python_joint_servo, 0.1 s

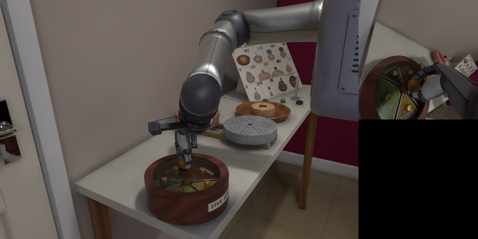R joints 88 -2 73 107 -113 -108 155, 354 94 99, 0 1 -100, 71 -70 -1, 24, tips 12 21 105, 20 56 105, 5 58 105, -8 36 50. Torso joints 730. Base. Camera 30 567 418, 54 -76 -36, -83 -56 -5
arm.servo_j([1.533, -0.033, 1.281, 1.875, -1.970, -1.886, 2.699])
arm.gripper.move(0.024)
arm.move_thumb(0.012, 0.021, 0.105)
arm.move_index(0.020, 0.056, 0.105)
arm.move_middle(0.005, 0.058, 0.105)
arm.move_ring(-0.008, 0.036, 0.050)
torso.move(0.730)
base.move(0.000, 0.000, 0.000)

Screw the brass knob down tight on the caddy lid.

arm.servo_j([1.510, -0.062, 1.301, 1.808, -1.905, -1.939, 2.814])
arm.gripper.move(0.009)
arm.move_thumb(0.015, 0.027, 0.103)
arm.move_index(0.020, 0.052, 0.105)
arm.move_middle(0.005, 0.055, 0.104)
base.move(0.000, 0.000, 0.001)
